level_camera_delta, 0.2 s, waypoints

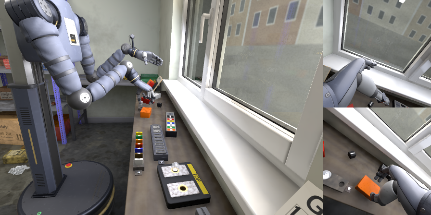R -81 295 947, 0 100 0, 100 0 4, 39, tips 15 20 124, 23 74 125, 6 74 125, -10 40 66, -21 39 60. L -46 83 1139, 53 50 -68, -82 11 -56, 96, tips 15 12 123, 21 -106 124, 4 -106 125, -13 -107 122, -28 -104 102. Camera 376, 1 32 95, 100 -5 0

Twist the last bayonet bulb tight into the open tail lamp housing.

R485499553501486500501t500500500i500500500m500500500r500500499l500500500 L500500500
